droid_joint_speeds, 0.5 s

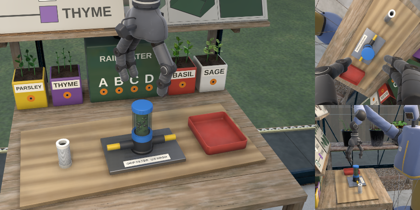R joints 130 11 -108 103 -72 35 159, 662 98 228, 0 1 -100, 92 39 0, 88, tips 0 -56 177, 15 55 178, -15 55 178. Torso joints 466. Camera -59 382 648, 77 -34 -54, -39 -92 3

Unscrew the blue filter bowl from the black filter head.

[-0.12, -0.02, -0.01, 0.07, 0.06, -0.16, 0.24, 0.71, 0.000, 0.038, 0.000, 0.000, -0.037, 0.000, 0.000, -0.037, 0.000, 0.000]
